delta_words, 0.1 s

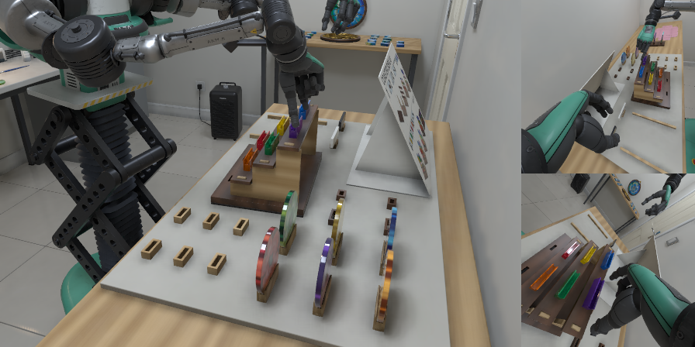R 84 287 831, 20 98 -5, 29 -1 96, 65, tips 14 -9 124, 15 100 125, 6 44 68, -10 42 58, -22 42 53. L 206 186 1289, -34 92 -17, -45 0 89, 40, tips 15 -19 125, 23 -74 125, 6 -74 125, -10 -40 66, -22 -39 59. Base. Camera 501, 0 46 89, 100 -1 0

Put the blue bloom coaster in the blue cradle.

R right 6 up 4 near 18 tipaway 2 cw 9 tipright 1 open 6t500497499i500506499m500500506r500499507l500498504 L right 0 open 1t500500500r500500500l500500500 B500500500
